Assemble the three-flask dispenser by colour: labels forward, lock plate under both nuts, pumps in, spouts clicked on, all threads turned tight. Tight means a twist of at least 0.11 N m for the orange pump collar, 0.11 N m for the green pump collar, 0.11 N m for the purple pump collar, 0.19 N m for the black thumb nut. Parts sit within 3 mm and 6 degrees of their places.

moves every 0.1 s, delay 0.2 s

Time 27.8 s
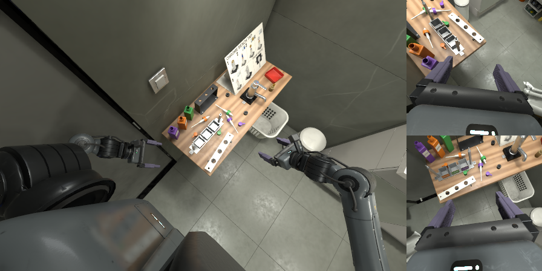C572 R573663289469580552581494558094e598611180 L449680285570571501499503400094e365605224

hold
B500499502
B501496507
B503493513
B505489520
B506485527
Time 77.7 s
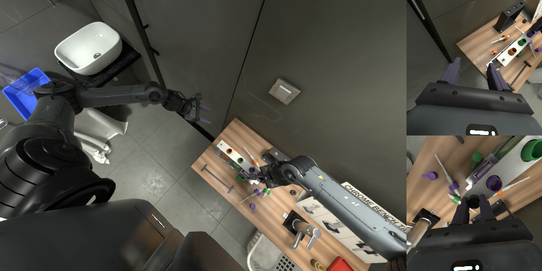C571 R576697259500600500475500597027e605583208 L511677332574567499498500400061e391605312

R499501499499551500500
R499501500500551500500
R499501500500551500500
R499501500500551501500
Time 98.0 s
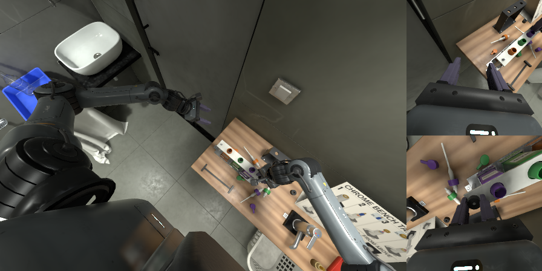C571 R576698259500600500452500588027e600608194 L511677332574567499498500400061e392605312

hold
hold
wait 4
R500500500500501500515
hold
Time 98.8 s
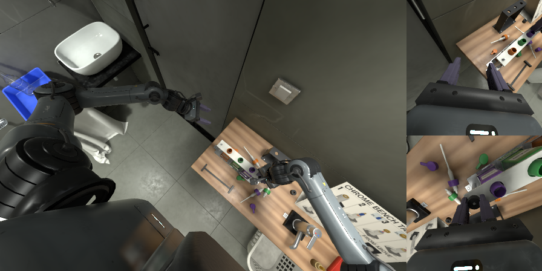C571 R576698259500600500454500589027e600608194 L511677332574567499498500400061e392605312

hold
hold
hold
hold
hold
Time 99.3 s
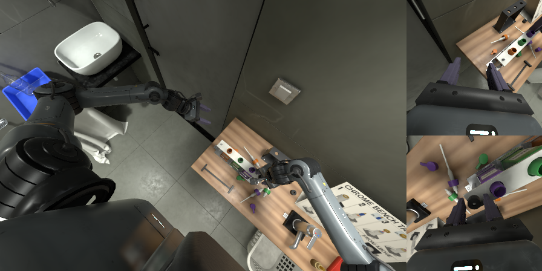C571 R576698259500600500455500589042e600608194 L511677332574567499498500400061e392605312

hold
R500498500500496500500
R500495500500489500500
R501490500500479500500e509483505
R502487499500471500500e513472508
R510485497500465500500e514470503
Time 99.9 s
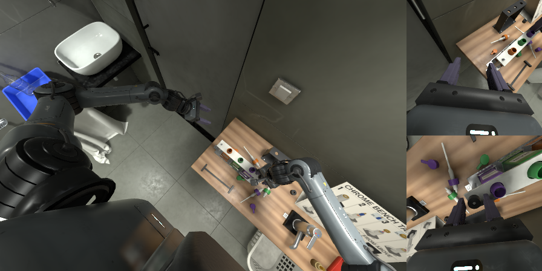C571 R576697259500600500448500585042e601608194 L511677332574567499498500400061e392605312

R518487493500465500500e512476494
R530496488501482499500
R540507484502502497500
R543518484504518493500
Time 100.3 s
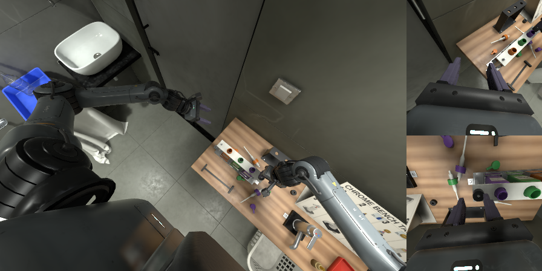C571 R580691258501600500414500551042e606596195 L511676332574567499498500400061e391604312

R542525486506529490500
R540529487507533488500
R539531487508533488500
R540529486508533488500
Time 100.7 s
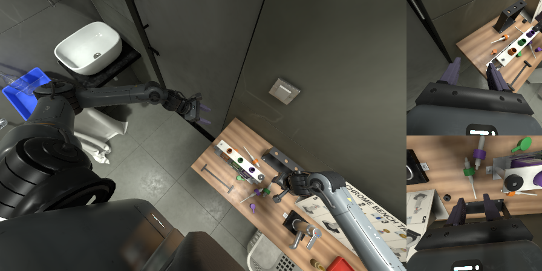C571 R598698251510599504427505568042e608597184 L511677332574567499498500400061e391605312

R541526484508533488500
R538522486507530489500
R533518487506526490500e491518493
R523512492505519493500e491517493
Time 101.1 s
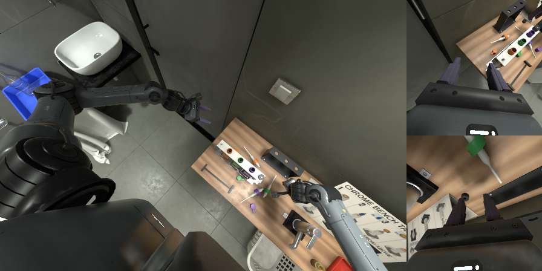C571 R616711245530595505469505595042e606604178 L511677332574567499498500400061e392605312

R513508494503511496500e494511495
R506503498501505498500e496507497
R502501500501502499500e497505497
Re497504496
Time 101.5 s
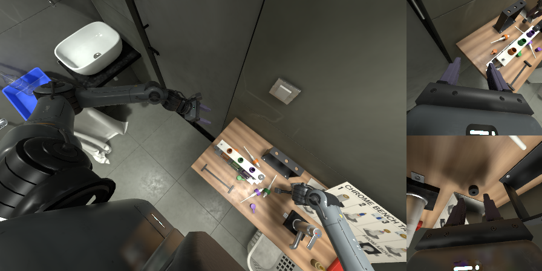C571 R626716241541591501498500600042e603610176 L511677332574567499498500400061e391605312

hold
R501500500
hold
hold
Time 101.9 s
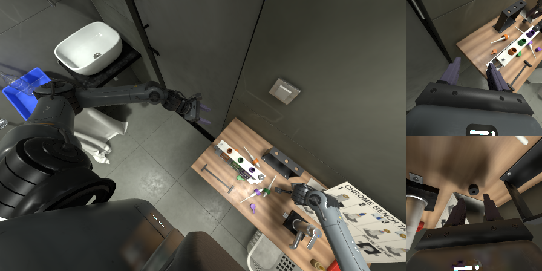C571 R627717241542591501500499600042e601612174 L511677332574567499498500400061e392605312

hold
R502505500
R504512500499500500500
R505519500
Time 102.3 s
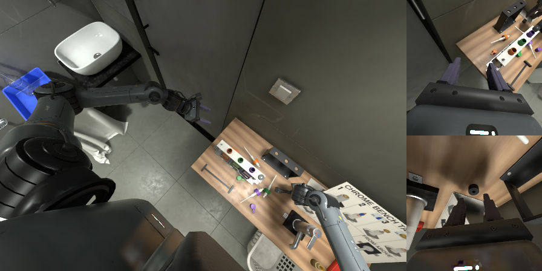C571 R627717241542591501500499600042e601612174 L511677332574567499498500400061e392605312

R506522500
R505518500
R503512500
hold
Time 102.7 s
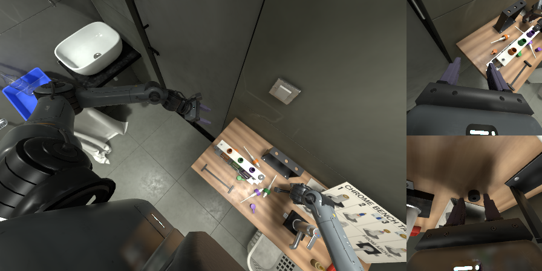C571 R630725240542591500500500600042e599615178 L511677332574567499498500400061e392605312

hold
R500500500
R500500500500500499480
hold
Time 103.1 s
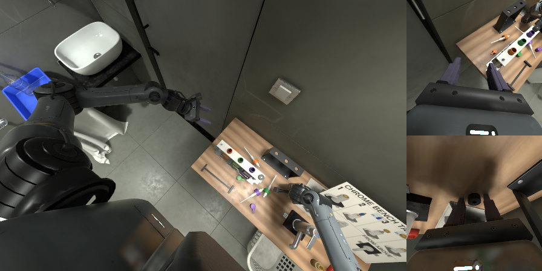C571 R630727241542591500500500600042e598616179 L511677332574567499498500400061e392605312

hold
hold
hold
hold
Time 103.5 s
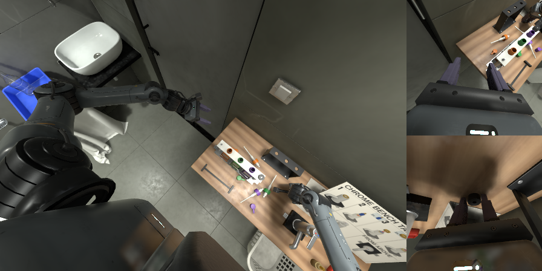C571 R630727241543590500500500600027e598616179 L511677332574567499498500400061e392605312

hold
R500500500500500500495
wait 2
R500494500
R498486501500499500500
R492476506500493500500
R484469511500485501500
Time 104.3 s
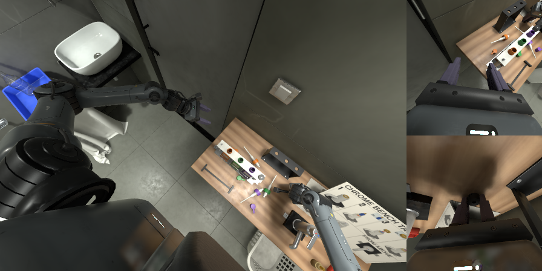C571 R630725241543590500499500600027e598616179 L511677332574567499498500400061e392605312

R476466518500478500500
R468467523500473500500e512481492
R462470526500470500500e511482497
R461473526500470500500e508486500 L500500500
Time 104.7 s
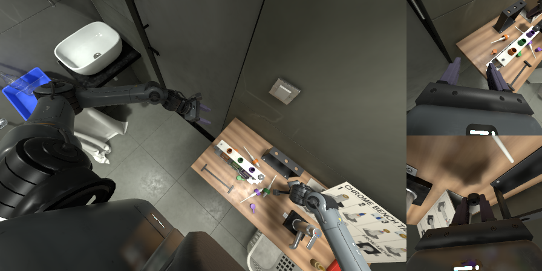C571 R622712247541590511474500596027e603610173 L511677332574567499498500400061e391605312

R459476527500470501500e505490504
R457479528500470501500e504492508
R456483529500470500500e502494513
R454485529500470500500e501496517
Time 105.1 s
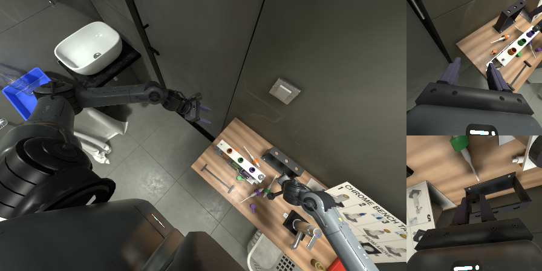C571 R604700258532591528434500575027e606604173 L511676332574567499498500400061e391604312

R454486529500471500500e500497520
R454486528500471500500e499497522
R454486528500470500500e498496525
R454487527500470501500e497496528
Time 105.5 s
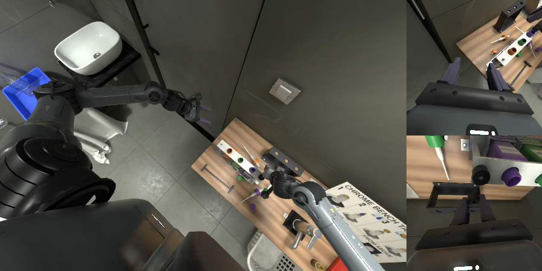C571 R584693271516591539407501538027e607601180 L511676332574567499498500400061e391604312

R453487527500470501500e495496531
R453488527500470500500e492496534
R453490527500470500500e489496537
R453493527500470500500e486497539
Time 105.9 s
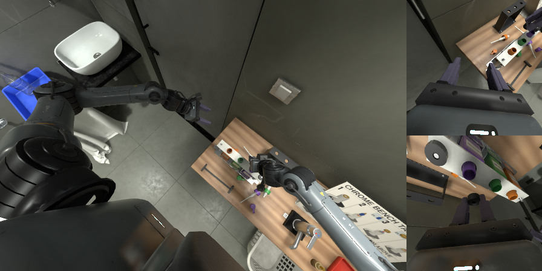C571 R559688285497591542400500492027e602601194 L507677335574567499498500400061e388605314

R453498526500471500500e482498541
R453503525500471500500e477499542
R457506524500473500500e475499540
R464509520500476500500
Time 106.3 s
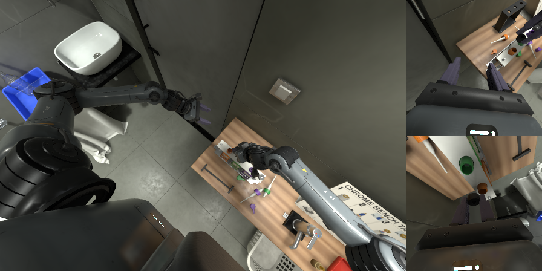C571 R542686294479591537414500449027e599598209 L511676332574567499498500400061e391604312

R475508513500483500500
R485504508500490500500
R493502503
R498501501500499500500
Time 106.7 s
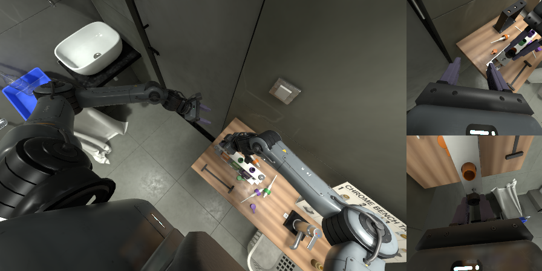C571 R525690305468591528434500425027e586599226 L507677335574567499498500400061e388605314

hold
hold
R500500500
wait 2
R500503500
R500506500500500501500
R500507500
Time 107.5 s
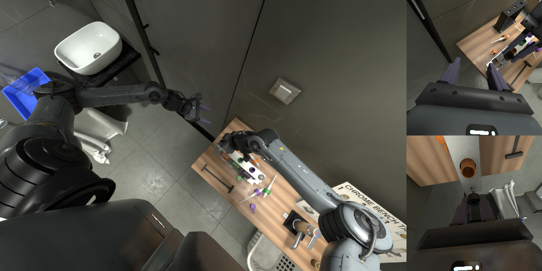C571 R523690305468591527436500423027e584599228 L507677335574567499498500400061e388605314

R500507500
R500507500
R500507500
R500506500
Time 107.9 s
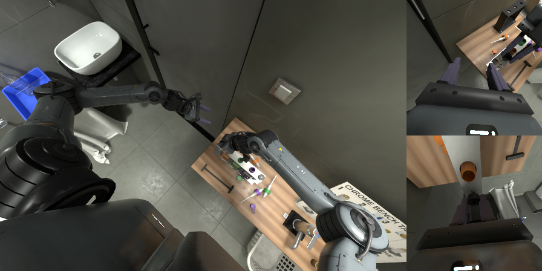C571 R524693305467590527436500423027e583601228 L507677335574567499498500400061e388605314

R500505500
R500505500
R500504500
hold
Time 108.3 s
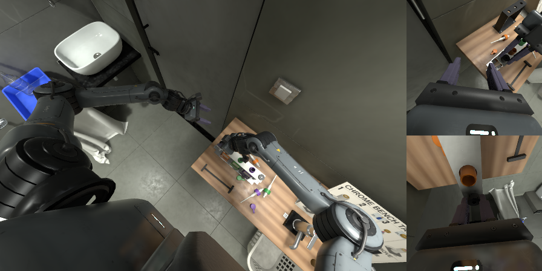C571 R523696305467590527436500423027e582602228 L507677335574567499498500400061e388605314

hold
R500500500
hold
hold
hold
R500500500500500500512
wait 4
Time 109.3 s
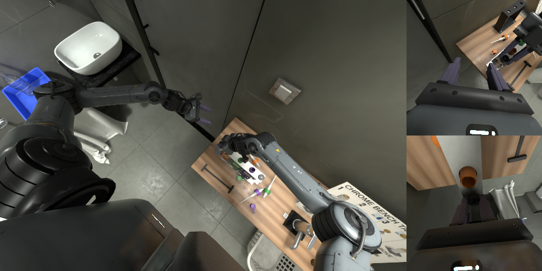C571 R523696305467590527436500423027e582603228 L507677335574567499498500400061e388605314

hold
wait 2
R501494499 L501501498496496501481
R504488497 L502501496491492503500
R513482489500499501500 L504502494484485505500
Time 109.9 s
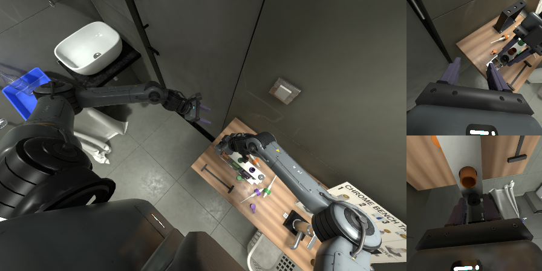C571 R523696305467590527436500423039e582603228 L507677335574567499498500400061e388605314

R521480480501498501500 L506503492478477507500
R530488470501498502500 L508503489474472509500
R535496464501497503500 L507503489473469510500
R538500462502497503500e528493455 L506504489473467509500
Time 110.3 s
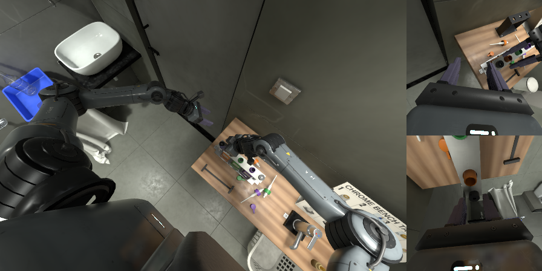C571 R529689300466590528437500423039e589599222 L509678332569572499522478405054e390608314

R537501462502497503500e525490455 L506504488474466509500
R537501461502497503500e521490455 L507503489475465510500
R538500462502497503500e517491455 L507503489476464510500
R538501462502497503500e514490456 L507504489477463509500
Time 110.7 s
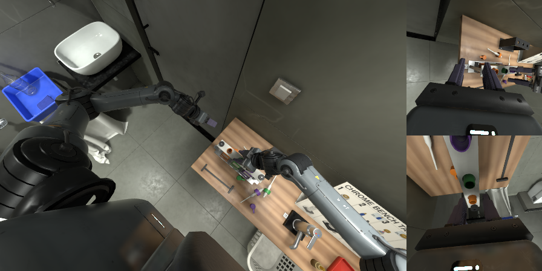C571 R548688282461588528440499420039e605595201 L515679325559581499565451442042e401614311

R537502461502497503500 L506504489478462509500
R537501461502497503500 L506503489480462510500
R537500462502497502500 L507502489481461510500
R535500465501498502500 L507503488482460509500e528501508
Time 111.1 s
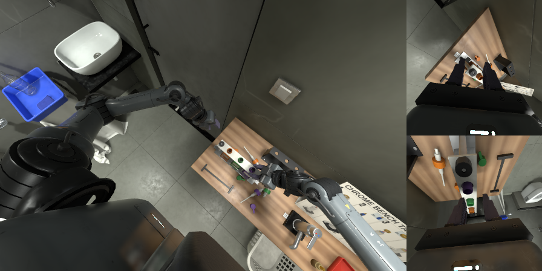C571 R563688265456585530444500417039e608591179 L515681322546589499588454512042e411624313

R530501469501498502500 L506504488484460509500e526488518
R521501478501498502500 L505503490486460510500e527482522
R514500486 L506502489486459510500e530481521
R506500495 L506502489487458509500e531480519
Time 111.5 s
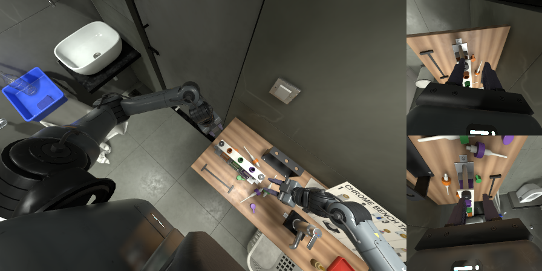C571 R576688252452583530447500415039e609588169 L517682317535594500572473564042e420623316

R502500499 L506502489489458509500e532479517
L505503489491457509500e534479514
R500500500 L506502489492457509500e536478512
L506502489493457509500e537477510
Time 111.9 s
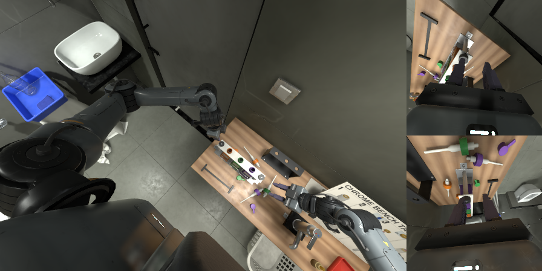C571 R580689248451582530448500415039e609587166 L520684312522598500522495597042e433614325

L506502489495457509500e538476507
L506502489497458509500e537476504
L505503490498462508500e535476502
L503512493499474505500e524485500
